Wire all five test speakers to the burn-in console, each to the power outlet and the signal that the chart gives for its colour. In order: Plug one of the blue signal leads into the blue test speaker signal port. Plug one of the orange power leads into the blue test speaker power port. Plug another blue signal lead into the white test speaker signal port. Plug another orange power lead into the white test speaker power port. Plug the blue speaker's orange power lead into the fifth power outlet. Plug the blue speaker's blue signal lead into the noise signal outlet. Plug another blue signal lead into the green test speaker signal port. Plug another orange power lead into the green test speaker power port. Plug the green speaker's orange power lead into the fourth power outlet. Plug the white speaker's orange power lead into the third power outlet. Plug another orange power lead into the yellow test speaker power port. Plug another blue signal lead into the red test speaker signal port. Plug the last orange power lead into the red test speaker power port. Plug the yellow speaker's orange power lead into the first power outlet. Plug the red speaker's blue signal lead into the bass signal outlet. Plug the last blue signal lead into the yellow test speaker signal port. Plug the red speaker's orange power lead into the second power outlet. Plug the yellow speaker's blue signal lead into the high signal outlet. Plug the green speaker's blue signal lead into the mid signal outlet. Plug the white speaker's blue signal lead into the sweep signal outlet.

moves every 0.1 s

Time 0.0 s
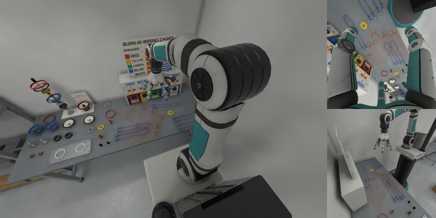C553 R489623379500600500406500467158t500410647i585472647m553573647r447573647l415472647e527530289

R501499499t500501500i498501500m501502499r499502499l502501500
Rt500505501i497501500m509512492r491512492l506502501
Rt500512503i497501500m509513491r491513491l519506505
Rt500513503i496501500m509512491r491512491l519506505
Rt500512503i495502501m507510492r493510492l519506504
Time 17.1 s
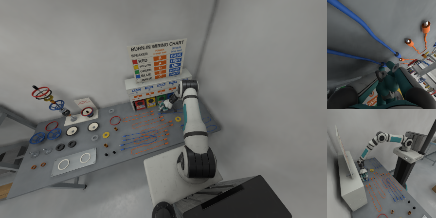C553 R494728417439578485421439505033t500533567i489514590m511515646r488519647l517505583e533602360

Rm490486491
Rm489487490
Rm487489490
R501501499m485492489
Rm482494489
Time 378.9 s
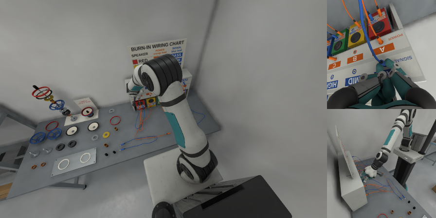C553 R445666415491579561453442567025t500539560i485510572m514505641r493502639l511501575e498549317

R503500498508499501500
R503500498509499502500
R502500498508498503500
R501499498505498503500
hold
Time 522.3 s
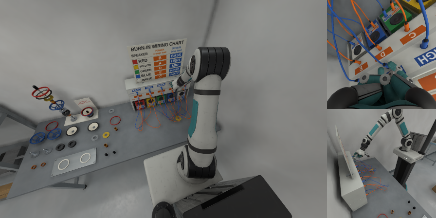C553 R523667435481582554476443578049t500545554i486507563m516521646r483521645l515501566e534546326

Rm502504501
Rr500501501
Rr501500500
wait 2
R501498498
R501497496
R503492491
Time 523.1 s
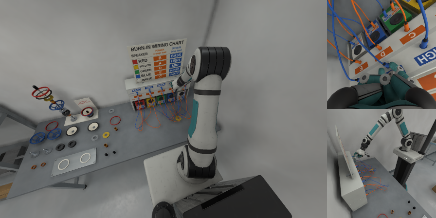C553 R523666434481582554476443578053t500546554i486507563m517523647r483523646l515501566e534546325

R504488486
R506482479
R507478472499500499500
R505477463
R502478457498500499500
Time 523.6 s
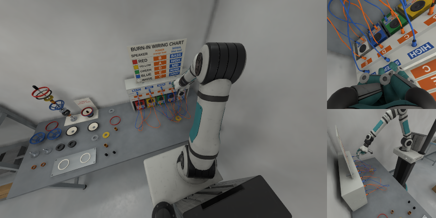C553 R526657422481582554475443579052t500545554i486507563m517523647r483523646l515501566e535538312

R500480452497500498500
R498482451496500498500
R497485455496500498500
R497487461497500498500
R498491471497500499500
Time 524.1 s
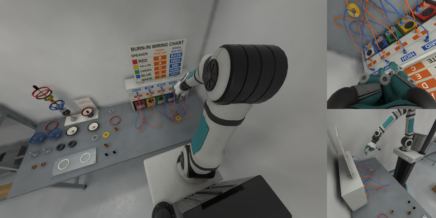C553 R525648399484585550474448581052t500545554i487507563m517523647r483523646l515501566e533530289

R499494482498500499500
R500498492
R500499498
hold
hold
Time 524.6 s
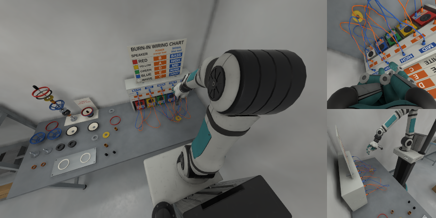C553 R525647394485586548473450582052t500545554i486507563m517523647r483523646l515501566e533529284

Rt500498522i509494469m506509500r494509500l490505464
Rt500499533i496499498m509512502r491513503l502504490
Rt500499537i496501510m511516504r489515504l502501512
Rt500497520i498500512m511516503r488515503l501501512
Rt500495518i499499514m512516501r488516501l500501513
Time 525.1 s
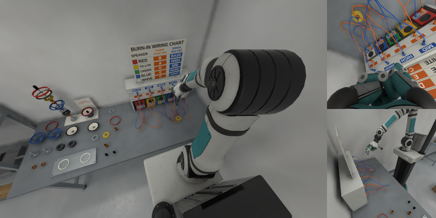C553 R525647394485586548473450582079t500549571i482511576m527538650r473538650l518500574e533529284

Rt500492532i501497515m512516500r488516500l499501514
Rt500492535i502496515m512516499r488516499l498502514
Rt500489537i503494515m511515498r489515498l497502515
Rt500483534i504494515m509512498r491512498l495502515
Rt500481532i506494515m507509499r493509498l494502515
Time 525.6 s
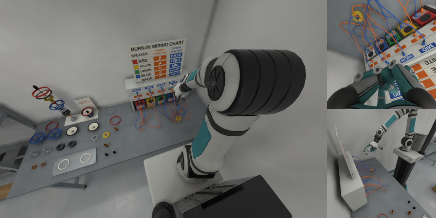C553 R525647394485586548473450582111t500542602i486507605m544560649r456560649l518496591e533529284

Rt500479529i508495514m505506499r495507499l493502515
Rt500477527i510496514m504506499r496506499l492502515
Rt500480521i509497511m503505499l492502513
Rt500467527i515496515m503504499r498503499l487499520
Rt500442532i536489524m502503499r498503499l462495538
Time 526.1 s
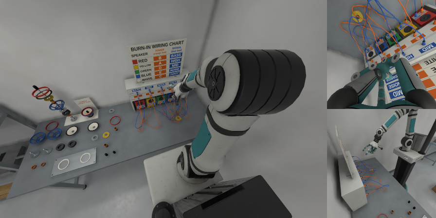C553 R525647394485586548473450582115t500527625i501499628m550569648r450568648l514489610e533529284

Rt500408529i560481524m502503499r497504499l424488541
Rt500397514i566479513m502503499l413487525
Rt500427498i558481500l433493505
Rt500462491i536489494l461494495
Ri518494495
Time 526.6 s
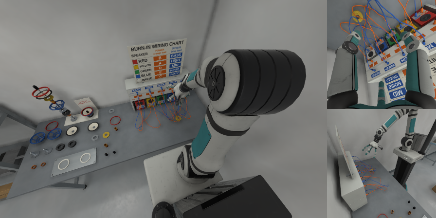C553 R525647394485586548473450582158t500416649i579474649m552572646r447572646l421472649e533529284

hold
hold
hold
hold
hold
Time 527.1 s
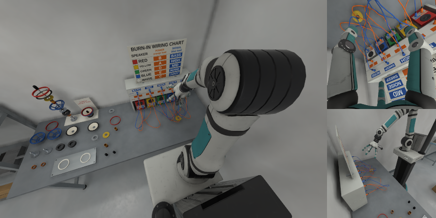C553 R525647394485586548473450582158t500409647i585472647m552572646r447572646l415472647e533529284

hold
hold
hold
hold
hold
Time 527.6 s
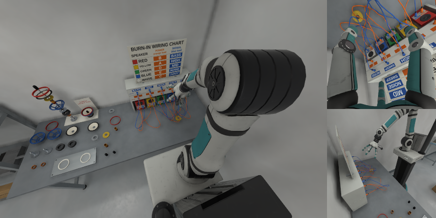C553 R525647394485586548473450582158t500410647i585472646m552572646r447572646l415472647e533529284

done
